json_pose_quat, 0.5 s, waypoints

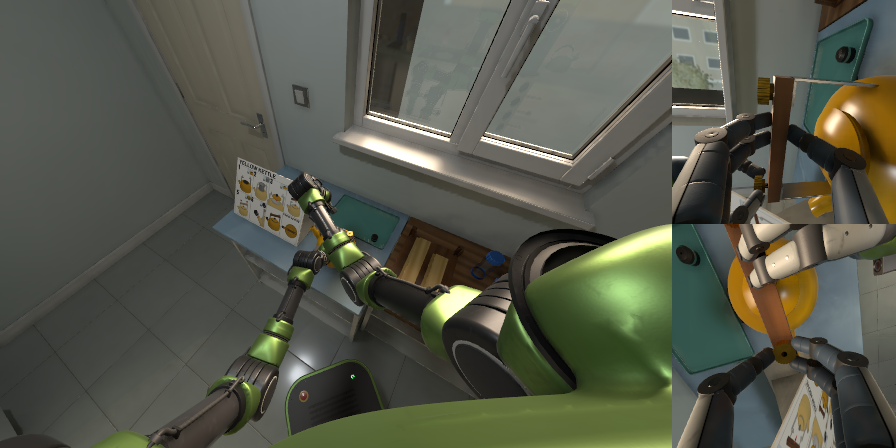R 669 -150 204, -1 0 -100, -48 88 0, 15, tips 0 -17 145, 12 16 146, -12 13 145. L 596 -202 171, 65 -75 -14, -9 11 -99, 11, tips 0 9 141, 12 -19 145, -12 -19 145. Base. Head -18 52. Camera 103 -23 926, 58 -19 -79, -31 -95 0
{"right": {"position": [0.669, -0.150, 0.204], "rotation": [0.004, 0.247, -0.969, -0.001], "gripper": 0.015, "thumb": [0.000, -0.017, 0.145], "index": [0.012, 0.016, 0.146], "middle": [-0.012, 0.013, 0.145]}, "left": {"position": [0.596, -0.202, 0.171], "rotation": [0.229, -0.263, 0.708, -0.614], "gripper": 0.011, "thumb": [0.000, 0.009, 0.141], "index": [0.012, -0.019, 0.145], "middle": [-0.012, -0.019, 0.145]}, "base": [0.000, 0.000, 0.000], "head": [-0.317, 0.916]}

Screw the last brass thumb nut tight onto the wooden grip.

{"right": {"position": [0.668, -0.153, 0.203], "rotation": [0.005, 0.206, -0.979, 0.002], "gripper": 0.021, "thumb": [0.000, -0.021, 0.145], "index": [0.012, 0.020, 0.146], "middle": [-0.012, 0.016, 0.145]}, "left": {"position": [0.595, -0.201, 0.160], "rotation": [0.225, -0.266, 0.714, -0.608], "gripper": 0.000, "thumb": [0.000, -0.007, 0.131], "index": [0.012, 0.002, 0.137], "middle": [-0.012, 0.003, 0.137]}}
